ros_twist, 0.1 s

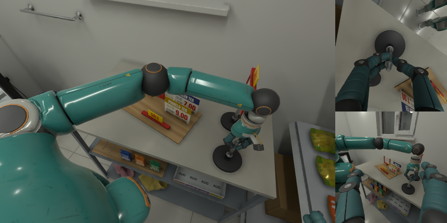R 320 -195 1171, 33 94 -7, 94 -33 8, 126, tips 0 -75 146, 12 74 147, -12 74 147. L 559 -8 940, 1 2 -100, -89 45 0, 3, tips 0 9 144, 12 -9 145, -12 -12 146. Base. Camera 177 -114 1487, 38 53 -76, 82 -57 1

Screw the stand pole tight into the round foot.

right_twist: {linear: {x: 0.000, y: 0.000, z: 0.000}, angular: {x: 0.00, y: 0.00, z: 0.00}}
right_gripper: {position: 0.126}
right_thumb: {thumb_x: 0.000, thumb_y: 0.000, thumb_z: 0.000}
right_index: {index_x: 0.000, index_y: 0.000, index_z: 0.000}
right_middle: {middle_x: 0.000, middle_y: 0.000, middle_z: 0.000}
left_twist: {linear: {x: 0.000, y: 0.008, z: 0.000}, angular: {x: -0.06, y: 0.04, z: -0.32}}
left_gripper: {position: 0.000}
left_thumb: {thumb_x: 0.000, thumb_y: 0.000, thumb_z: 0.000}
left_index: {index_x: 0.000, index_y: 0.000, index_z: 0.000}
left_middle: {middle_x: 0.000, middle_y: 0.000, middle_z: 0.000}
cmd_vel: {linear: {x: 0.000, y: 0.000}, angular: {z: 0.00}}
